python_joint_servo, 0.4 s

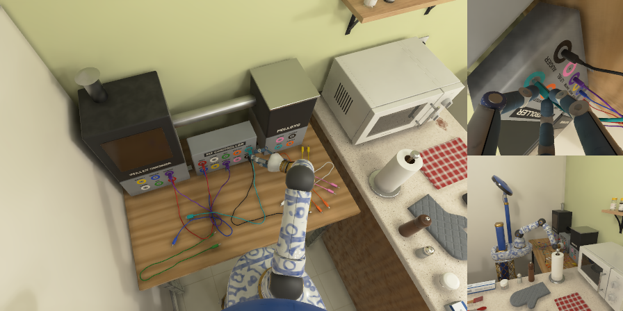R joints 27 55 -11 100 -77 -74 -78, 631 -120 123, 75 59 -29, -66 70 -27, 14, tips 0 -18 146, 7 11 152, -10 9 150. Torso joints 587. Base. Camera 9 180 1335, 47 -15 -87, -32 -95 -1
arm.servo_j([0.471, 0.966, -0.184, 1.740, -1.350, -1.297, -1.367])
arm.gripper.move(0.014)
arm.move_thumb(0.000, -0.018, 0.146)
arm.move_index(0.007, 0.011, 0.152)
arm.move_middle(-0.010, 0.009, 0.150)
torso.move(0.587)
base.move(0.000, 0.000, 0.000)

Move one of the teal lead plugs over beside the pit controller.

arm.servo_j([0.469, 0.976, -0.181, 1.709, -1.343, -1.287, -1.349])
arm.gripper.move(0.001)
arm.move_thumb(0.000, -0.017, 0.146)
arm.move_index(-0.003, 0.000, 0.146)
arm.move_middle(-0.002, 0.005, 0.147)
